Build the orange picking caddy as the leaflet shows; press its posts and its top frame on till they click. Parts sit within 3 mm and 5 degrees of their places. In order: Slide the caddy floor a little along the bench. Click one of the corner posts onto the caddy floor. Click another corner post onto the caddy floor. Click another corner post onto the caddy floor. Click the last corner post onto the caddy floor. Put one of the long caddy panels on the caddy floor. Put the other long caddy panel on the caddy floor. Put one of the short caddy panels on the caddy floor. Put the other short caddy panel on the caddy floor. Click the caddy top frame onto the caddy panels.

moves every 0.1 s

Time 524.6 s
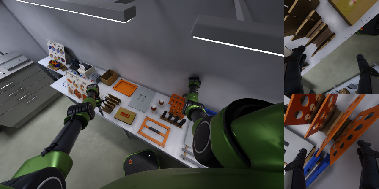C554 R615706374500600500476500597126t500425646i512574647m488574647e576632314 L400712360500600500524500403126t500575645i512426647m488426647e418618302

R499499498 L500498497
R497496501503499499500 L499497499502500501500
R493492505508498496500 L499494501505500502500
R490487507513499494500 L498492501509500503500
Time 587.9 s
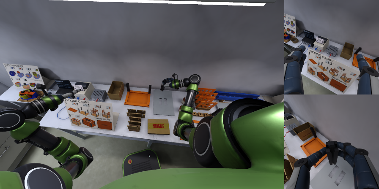C554 R545653392445553564575497566019t500483644i512519646m488519646e562651289 L388609330480553582597500524126t500575645i512426647m488426647e416652250

R434498510500485500500
R434499508500486500500
R434499507500486500500
R434499504501485500500
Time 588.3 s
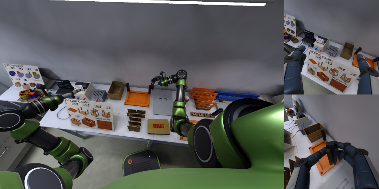C554 R524653394436554555564497577019t500483644i512519646m488519646e556649296 L388609330480553582597500524126t500575645i512426647m488426647e416652250

R434499502501485501500t500531484i500470485
R434499499500485501500
R434499496500486500500
R434499492500486500500
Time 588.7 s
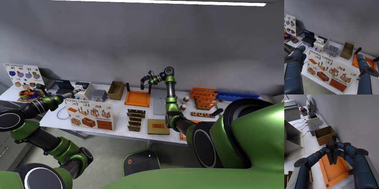C554 R497653395426553542547497588019t500482644i512519646m488519646e549645303 L388609330480553582597500524126t500575645i512426647m488426647e416652250

R435498488500486500500
R435498484500486500500
R437499481500487500500
R438506478500487500500
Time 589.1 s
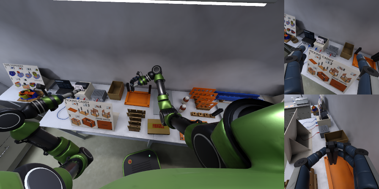C554 R474653389420553529532497595019t500482644i512519646m488519646e541643307 L388609330480553582597500524126t500575645i512426647m488426647e416652250

R441513478500488501500
R449528481500489501500
R460542484500491500500
R475554490500494500500
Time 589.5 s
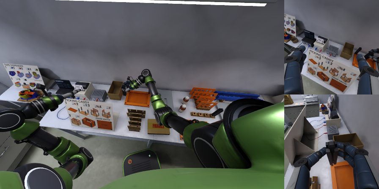C554 R457663383417553518520497598019t500482644i512519646m488519646e533641308 L388609330480553582597500524126t500575645i512426647m488426647e417652250

R488559494
R497558497
R501553498
R502542498
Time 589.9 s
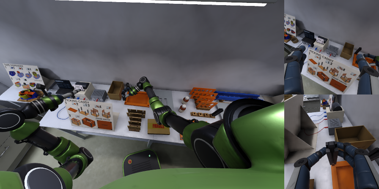C554 R455684382417553517518497598019t500482644i512519646m488519646e531640308 L388609330480553582597500524126t500575645i512426647m488426647e416652250

R502533498
R501522499
R501514499
R501508499
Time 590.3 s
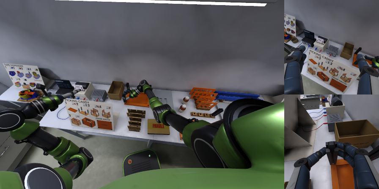C554 R455692382417553517518497598019t500482644i512518646m488519646e531638310 L388609330480553582597500524126t500575645i512426647m488426647e417652250

R501504499
hold
hold
R501499499
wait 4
R503499499
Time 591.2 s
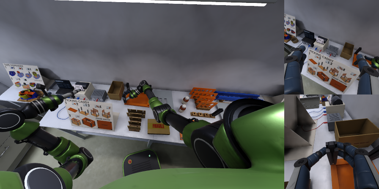C554 R455693382417553517518497598019t500482644i512518646m488519646e531638311 L388609330480553582597500524126t500575645i512426647m488426647e416652250

hold
hold
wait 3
R500499499501500500500
R499499498
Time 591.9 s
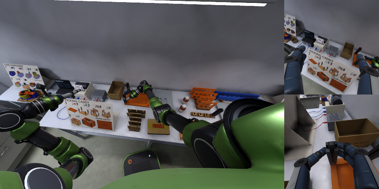C554 R455693382417553517518497598019t500482644i512518646m488519646e531638311 L388609330480553582597500524126t500575645i512426647m488426647e416652250

hold
R500501498
R501503499
R501505499
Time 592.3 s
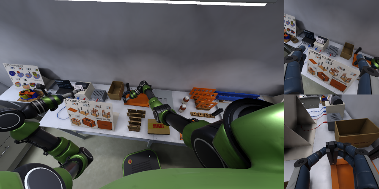C554 R455694382417553517518496598019t500482644i512518646m488519646e531638311 L388609330480553582597500524126t500575645i512426647m488426647e416652250

R501506499t500530484m500471485
R501506499
R501506499
R501506499
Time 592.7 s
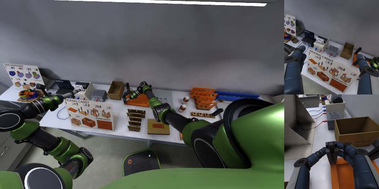C554 R455696382417553517518496598019t500482644i512518646m488518646e530637312 L388609330480553582597500524126t500575645i512426647m488426647e416652250

R501506499
R502506498
R502505498
R502506498
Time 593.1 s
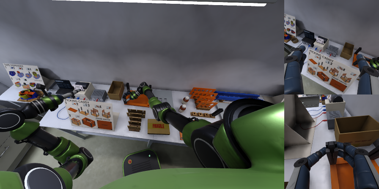C554 R455698382417553518518496598019t500482644i512518646m488518646e530636313 L388609330480553582597500524126t500575645i512426647m488426647e416652250

R503508498
R503510498
R503512498
R503512498
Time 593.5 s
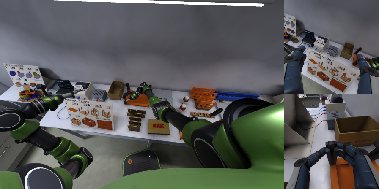C554 R455698383416552518518495598019t500482644i512518646m488518645e529635316 L388609330480553582597500524126t500575645i512426647m488426647e416652251

Rt500533481i500473487m500473488
R501500499500501499500
hold
hold
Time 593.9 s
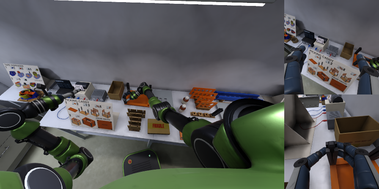C554 R455698383417552518518495598019t500482644i512518646m488518646e530635314 L388609330480553582597500524126t500575645i512426647m488426647e417652251

hold
hold
R502500499500500500500
R502500498t500518492i500485495m500486495
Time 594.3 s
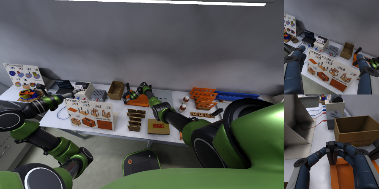C554 R455698383417552518518495598019t500482644i512519646m488518646e530636314 L388609330480553582597500524126t500575645i512426647m488426647e416652250

R502499498499500499500t500499500i500499500m500499500
Rt500498500i500501500m500501500
R502499498t500498500i500502500m500502500
R502494498t500497500i500503500m500503500
